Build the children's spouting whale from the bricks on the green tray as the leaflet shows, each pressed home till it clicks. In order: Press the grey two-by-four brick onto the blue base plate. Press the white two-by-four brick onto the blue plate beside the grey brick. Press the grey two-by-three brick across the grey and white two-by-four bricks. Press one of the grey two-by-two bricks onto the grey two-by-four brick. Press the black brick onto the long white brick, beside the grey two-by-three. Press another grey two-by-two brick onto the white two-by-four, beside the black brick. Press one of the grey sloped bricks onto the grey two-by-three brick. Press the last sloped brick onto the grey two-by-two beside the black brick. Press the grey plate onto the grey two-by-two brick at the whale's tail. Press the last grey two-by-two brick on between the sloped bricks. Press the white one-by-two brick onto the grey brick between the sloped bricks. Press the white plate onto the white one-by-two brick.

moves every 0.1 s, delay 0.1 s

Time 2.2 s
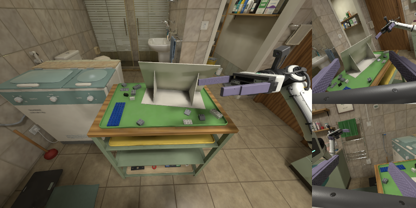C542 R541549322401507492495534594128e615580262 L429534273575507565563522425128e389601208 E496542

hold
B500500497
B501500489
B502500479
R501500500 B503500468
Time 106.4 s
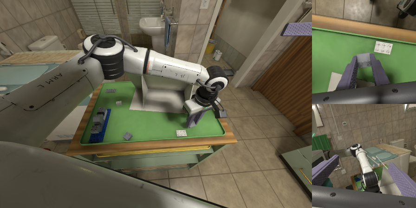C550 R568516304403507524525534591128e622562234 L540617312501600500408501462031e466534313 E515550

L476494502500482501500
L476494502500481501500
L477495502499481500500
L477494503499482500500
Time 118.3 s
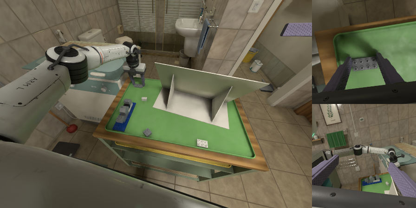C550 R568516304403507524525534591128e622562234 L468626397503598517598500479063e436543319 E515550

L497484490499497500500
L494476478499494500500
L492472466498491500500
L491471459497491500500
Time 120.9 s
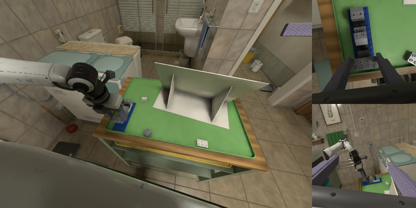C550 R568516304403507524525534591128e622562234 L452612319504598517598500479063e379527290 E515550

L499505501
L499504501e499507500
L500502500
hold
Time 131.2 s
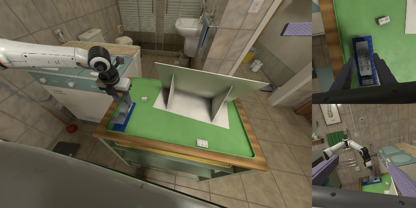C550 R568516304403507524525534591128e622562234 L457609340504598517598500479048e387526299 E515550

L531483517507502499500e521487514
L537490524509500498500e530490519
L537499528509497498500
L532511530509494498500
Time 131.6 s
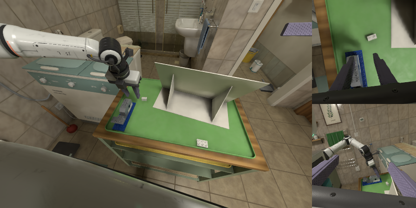C550 R568516304403507524525534591128e622562235 L472603350506595529598500479048e399521306 E515550

L525519530509492498500
L516523525507491499500
L508523518506492499500
L502520511505494499500
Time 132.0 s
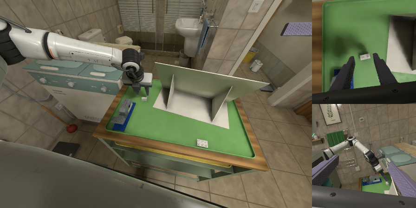C550 R568516304403507524525534591128e622562235 L480612360503592540600500491048e410525313 E515550

L500515506503495499500
L500508502
hold
hold
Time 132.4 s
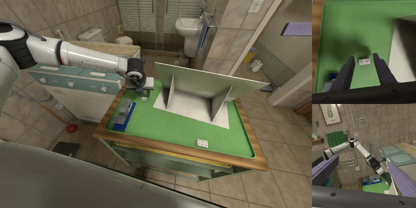C550 R568516304403507524525534591128e622562234 L480616362502591542600500496048e412527314 E515550

hold
L499511500
L499521501
L500520500e506507503
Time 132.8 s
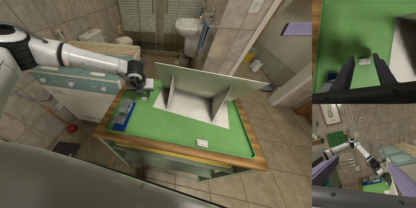C550 R568516304403507524525534591128e622562235 L480620362502591542600500496048e412528314 E515550

L500511500
L500505500
hold
hold
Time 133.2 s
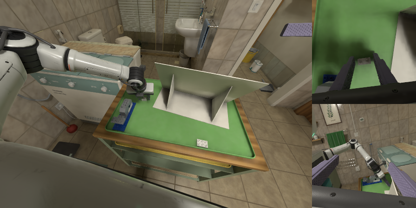C550 R568516304403507524525534591128e622563234 L480624362502591542600500496048e413531315 E515550

L500499500500500500460
L500499500500500500460
L500500500500500500460
L500500500
L500500500500500500462
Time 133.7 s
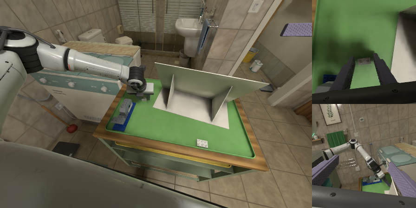C550 R568516304403507524525534591128e622563234 L480624362502591542600500496031e413531315 E515550

hold
L500498500
L499491499501500500500
L497482496
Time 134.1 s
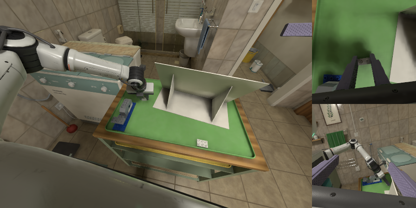C550 R568516304403507524525534591128e622563234 L480623362502591542600500496031e413531314 E515550

L492472491502502500500
L487465486502503500500
L482464481501504500500
L478468478500505501500e467484479
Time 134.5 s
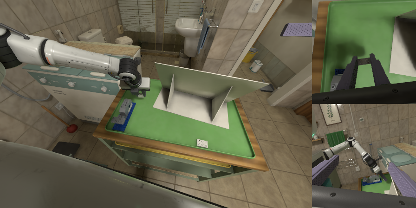C550 R568516304403507524525534591128e622563234 L474609356504589545600499492031e402524309 E515550

L472476476499506501500e465489475
L469485475498506501500
L471497478498505500500
L476506483498504500500
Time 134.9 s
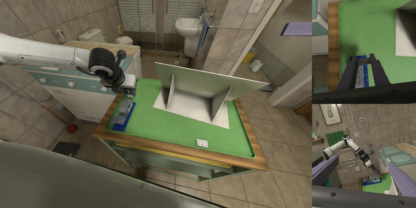C550 R568516304403507524525534591128e622562235 L464601347507590544599500484031e390521300 E515550

L484511490498503501500
L491511495499503501500
L496507498
hold
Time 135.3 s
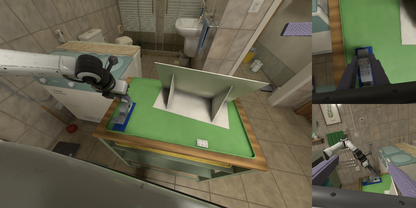C550 R568516304403507524525534591128e622562235 L457605343509590542598500479031e382525294 E515550

hold
L500500500
hold
L500503500
L500505500
L500505500
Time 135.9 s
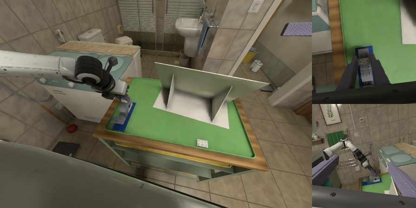C550 R568516304403507524525534591128e622562235 L457606343509590542598500479031e381526293 E515550

L500504500
hold
hold
L500502500499500500500
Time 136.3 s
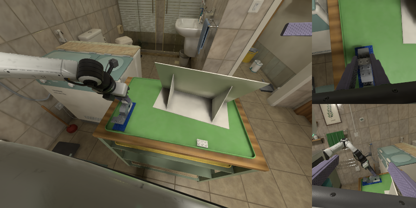C550 R568516304403507524525534591128e622562235 L457607343509590542598500479031e382527294 E515550

L500505500
L500506500
L500507500
hold
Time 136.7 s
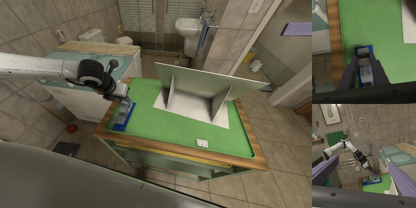C550 R568516304403507524525534591128e622562235 L457608343509591541598500479031e382527294 E515550

hold
hold
L500503500
L500501500499500500513
hold
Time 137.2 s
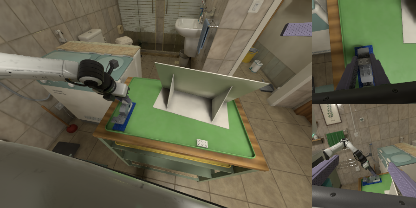C550 R568516304403507524525534591128e622562235 L457608343509591541598500479031e382527294 E515550

L500500500500500500500
hold
L500498500
L500490500
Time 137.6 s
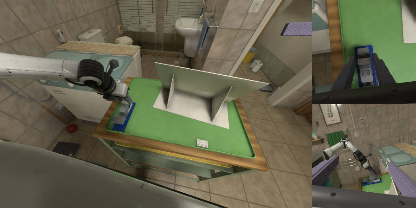C550 R568516304403507524525534591128e622562235 L457608343509591541598500479044e382527294 E515550

L503482499501500500520e500491498
L517481491500500500500e511485508
L532485482498500501500
L541492478498500501500
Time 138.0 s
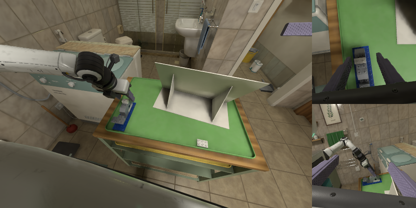C550 R568516304403507524525534591128e623563235 L464601339509591541598500479064e387522297 E515550

L544499476497499500500
L545503475497499500500e547487527
L545504475497500501500e550490525
L545505476497500501500e551492521
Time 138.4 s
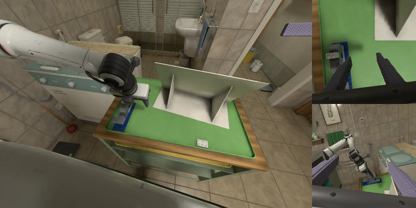C550 R568516304403507524525534591128e623562234 L481601330507592538598500480064e401517306 E515550

L545506475496500500500
L545506475496501500500
L545507476496501500500
L544508476496500500500
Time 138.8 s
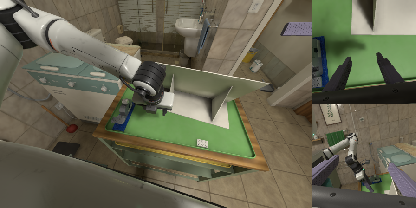C550 R568515304403507524525534591128e622562235 L501603319506594533598501479064e425515314 E515550

L544508476496500500500e551503502
L545508476496501500500
L545509477496501500500
L545510477496501500500
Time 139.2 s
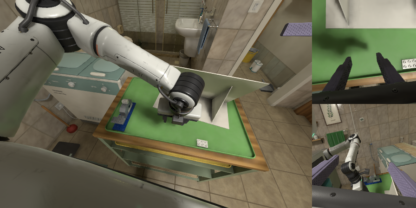C550 R568516304403507524525534591128e622562235 L522608306505596526598501479064e453519315 E515550

L545510477496501500500
L544512477496501500500
L543513478496501500500
L537513482497501500500
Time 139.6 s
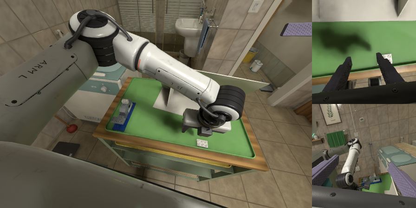C550 R568516304403507524525534591128e622562235 L539612297504598521598501478064e468524311 E515550

L529513486498501500500
L519513491
L511511496499501499500
L505506499
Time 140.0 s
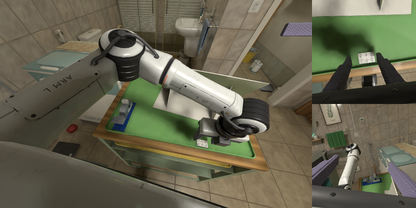C550 R568516304403507524525534591128e622562235 L551618292503598518597501477064e480530305 E515550

L502502500
hold
hold
L500509500
